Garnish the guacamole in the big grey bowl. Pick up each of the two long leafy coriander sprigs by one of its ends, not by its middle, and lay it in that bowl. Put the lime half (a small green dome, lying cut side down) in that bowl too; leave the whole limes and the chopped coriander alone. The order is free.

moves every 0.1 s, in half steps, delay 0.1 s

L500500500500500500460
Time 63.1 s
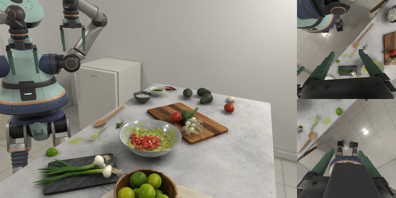C522 R372569483500600501405500469080e301522484 L412549525500600499594500533080e432517588

L506508499500500500460
L516520501500500500460e525518501
L529538502497498499460
L541554503497498499468
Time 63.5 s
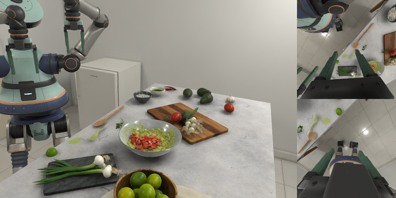C522 R372569483500600501405500469080e301522484 L416554525501600499594500533049e437520589

L550564503496498497500
L557572504495498498500
L559578503495498498500
L561580502495498498500
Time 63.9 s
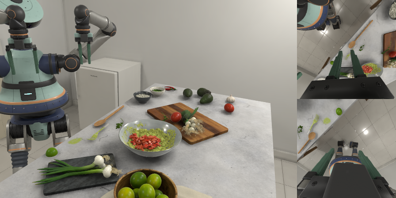C522 R372569483500600501405500469080e301522484 L428569526502600495594500535026e448533593

L561578502495498498500
L562576504496496497500e542588513
L559574503496496497500e526574517
L555570503496498497500e516566519
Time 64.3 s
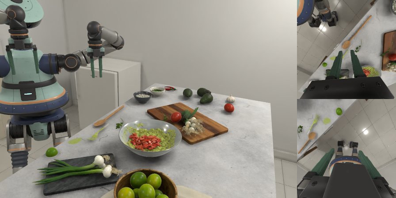C522 R372569483500600501405500468080e301522484 L441587526502600492593501537026e457552596

L549564501496498497500e501540526
L552568502496498495500e483508539
L558574506e478496542
L556578507496498497500e481498531
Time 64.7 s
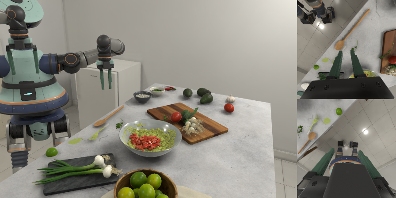C522 R372569483500600501405500469080e301522484 L453602527504599489593500538026e455557603

L555584503e486494522
L550586503497498499500e492494511
L544588504
L535580503
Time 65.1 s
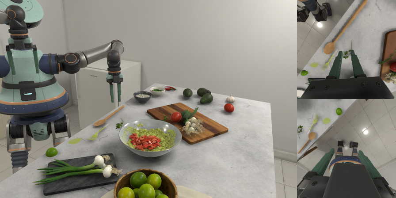C522 R372569483500600501405500468080e301522484 L464621527505599488592500539026e453557605

L528568502
L518550500499500498500
L512532501
L505516502
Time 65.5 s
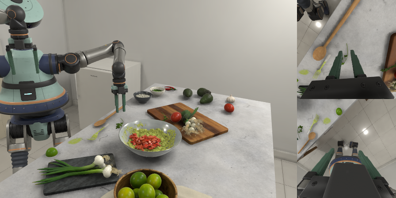C522 R372569483500600501405500468080e301522484 L468632528505599487592500539026e454558604

hold
L500500500
hold
L500502500
L500514500500498500500
L500528500500496500493
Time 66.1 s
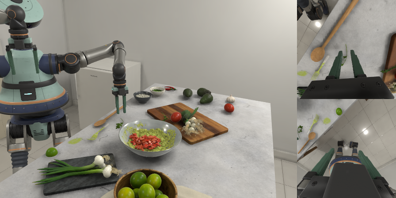C522 R372569483500600501405500469080e301522484 L469634527506599487592500539026e455558603

L499536498500496500500
L501536497500496500500
L500528500
L500518500
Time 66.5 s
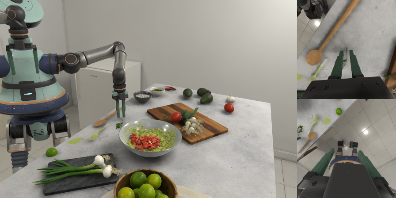C522 R372569483500600501405500468080e301522484 L469641527506599488591500542019e456559601

L500508500
hold
hold
L500502500500500500481
hold
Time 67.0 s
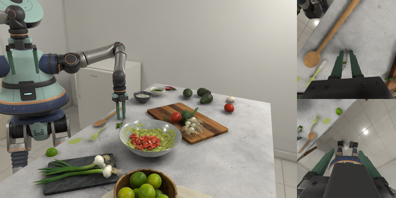C522 R372569483500600501405500469080e301522484 L469642527506599488591500542019e456559601

hold
hold
hold
hold
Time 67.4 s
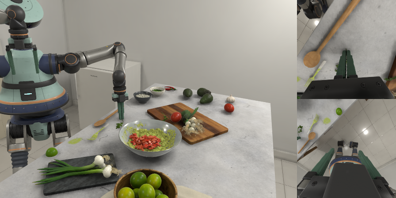C522 R372569483500600501405500469080e301522484 L469642527506599488591500542001e456559601

L500496500
L500482500
L502462499
L500448500
L500436500
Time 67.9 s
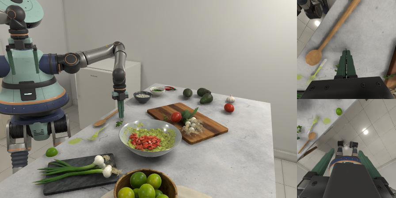C522 R372569483500600501405500469080e301522484 L469637527506599488591500542001e455558603

L502424499
L502424499
L500432500
L502446499
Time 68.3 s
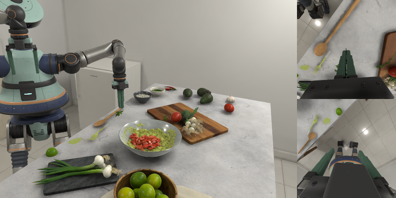C522 R372569483500600501405500469080e301522484 L469621527506599487591500542001e453556605

L502462499
L499480498
L500492500
hold
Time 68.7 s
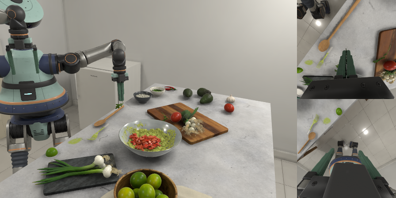C522 R372569483500600501405500468080e301522484 L469614527506599487591500542001e453556605

hold
hold
L507500488500498500500
L517500474499494498500
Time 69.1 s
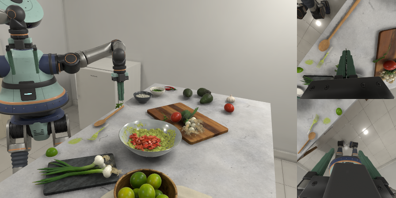C522 R372569483500600501405500469080e301522484 L469613526506599487591500543001e454557604

L529502458499488498500
L538502444497484499500
L548502429496482497500
L556502418496480495500
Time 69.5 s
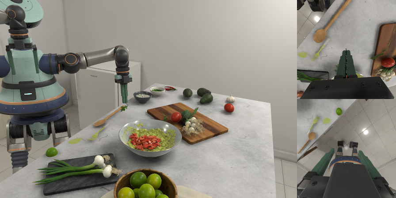C522 R372569483500600501405500469080e301522484 L477613515508599487585500552001e462569592

L559502414494476496500e527612383
L559502414494476496500e511574382
L558498413496476495500e502534388
L557500411496476495500e498502402
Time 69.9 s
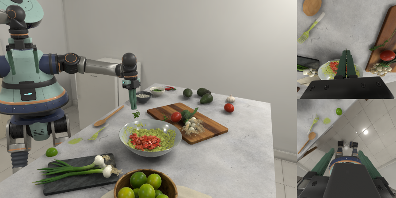C522 R372569483500600501405500468080e301522484 L490614496511598485575501566001e465587567

L559498410493478494500
L560500416493478494500
L552508427494482496500
L541518443496486495500
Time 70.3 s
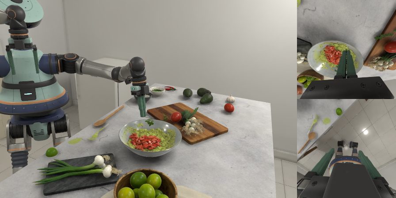C522 R372569483500600501405500469080e301522484 L501615478515598484564503577001e462585546

L531534459496492495500
L522544472498496496500
L516548482
L512542488
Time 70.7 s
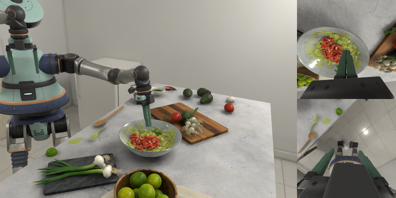C522 R372569483500600501405500468080e301522484 L506624471517597484560503580001e460586539

L506532495
L504520498497500499521
L502508499
hold
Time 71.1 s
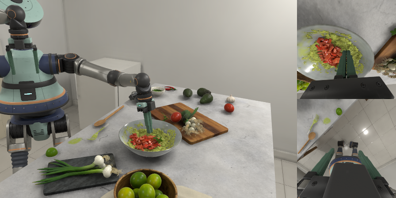C522 R372569483500600501405500469080e301522484 L507629471517597483560503580010e459588540

hold
hold
L500500500
hold
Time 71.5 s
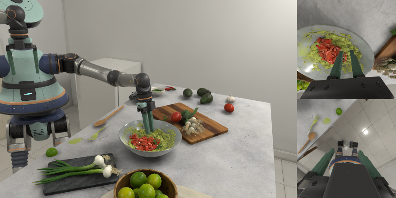C522 R372569483500600501405500469080e301522484 L507629471517597483560504580022e459588540

hold
hold
hold
hold
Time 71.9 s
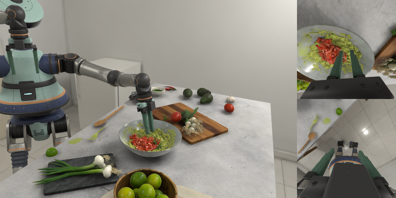C522 R372569483500600501405500469080e301522484 L507629471517597483560504580022e459588540

hold
hold
hold
hold
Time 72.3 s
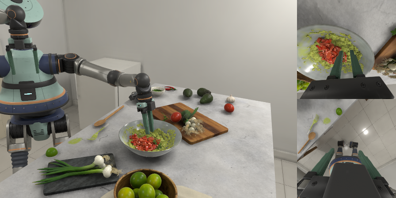C522 R372569483500600501405500468080e301522484 L507629471517597483560504580022e459588540

hold
hold
hold
hold
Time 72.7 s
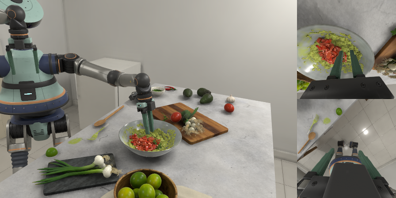C522 R372569483500600501405500468080e301522484 L507629470517597483560504580022e459588540

hold
hold
hold
L500482500
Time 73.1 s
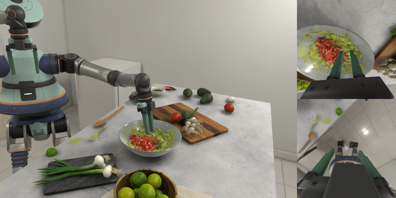C522 R372569483500600501405500469080e301522484 L507629470517597483560504580022e459588540

L497462499500500500540
L492444497500498500540
L480434494501494502540
L452448487500486504500
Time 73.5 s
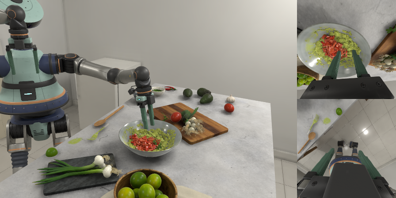C522 R372569483500600501405500469080e301522484 L505618470517597483559504581045e459583538

L424470480502478508500
L407490477502472510500
L399498475501470511500
L396500476501470511500
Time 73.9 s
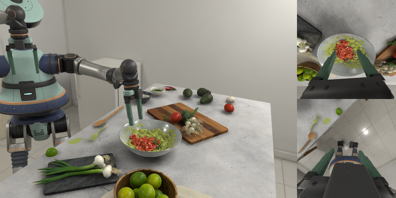C522 R372569483500600501405500469080e301522484 L486614465514598487542506591067e458585535

L395498474502472510500e491494480
L395500474502470510500e493480481
L398500475502470510500e491478480
L398500475502470510500e487474473
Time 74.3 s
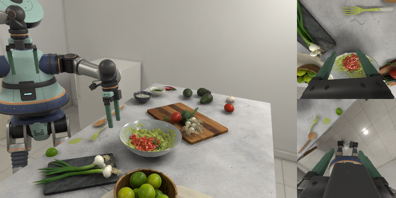C522 R372569483500600501405500468080e301522484 L463613460511599491520507598067e456583531

L397498474502470510500e484470470
Re498500501 L395498474502470510500e479468466
L398498475504470509500e476466463
Re499498498 L398500475504470509500e470464461
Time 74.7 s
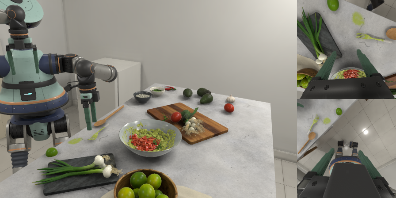C522 R372569483500600501405500468080e301522484 L441613454506600495497505600067e451576523

L398500475504470509500e464478457
L398504475503470507500e459492455
L400514476503472507500e457504456
Re501504502 L413538479503478505500
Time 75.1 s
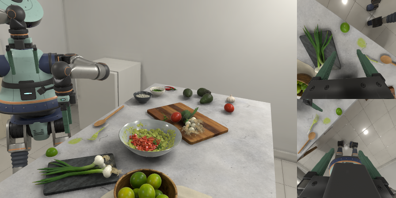C522 R372569483500600501405500468080e301521483 L419614449502600499475501597067e442573514

L426564484502484504500
L450572488501492502500
L467568491
L480554494
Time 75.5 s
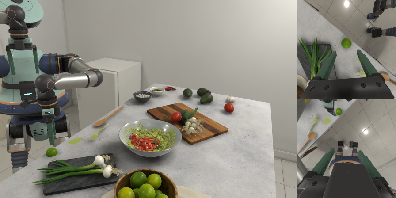C522 R372569483500600501405500469080e301522484 L406629446500600500468500595067e437581509

L488536497
L495518498
hold
hold
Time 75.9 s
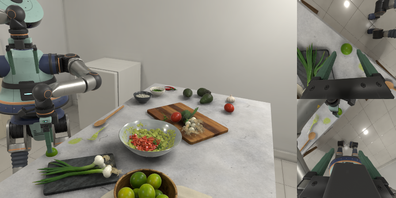C522 R372569483500600501405500468080e301522484 L405634445500600500468500595067e436583509

L501512502501498502500
L504526503
L504532503
L500530500
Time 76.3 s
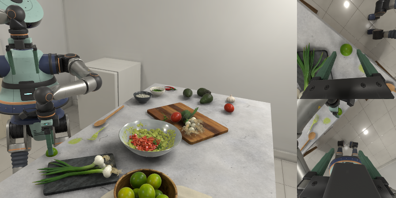C522 R372569483500600501405500468080e301522484 L405638446500600500467499594067e436585510

L500522500
L500514500
L500506500
hold
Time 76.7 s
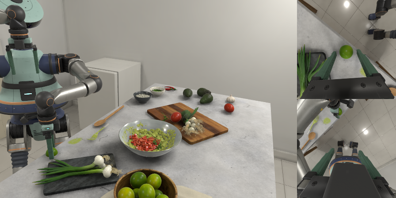C522 R372569483500600501405500469080e301522484 L405642446500600500467499595067e436587510

L500500500
L500500500500500500460
L500500500500500500460
L500500500500500500460
L500500500500500500460
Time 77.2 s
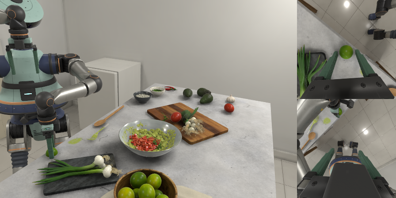C522 R372569483500600501405500469080e301522484 L405642446500600500467500595049e436587510

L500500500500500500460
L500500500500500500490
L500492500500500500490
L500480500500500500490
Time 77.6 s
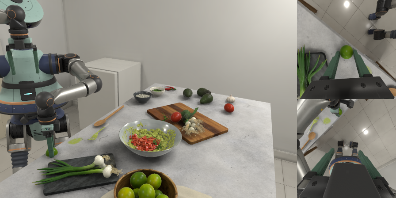C522 R372569483500600501405500469080e301522484 L405642446500600500467500595043e436587510

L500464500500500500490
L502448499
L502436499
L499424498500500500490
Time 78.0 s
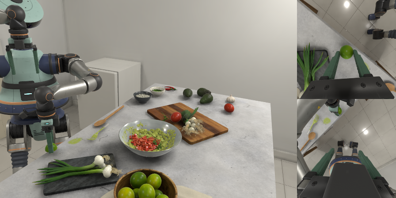C522 R372569483500600501405500469080e301522484 L405633446500600500467500594045e436581509

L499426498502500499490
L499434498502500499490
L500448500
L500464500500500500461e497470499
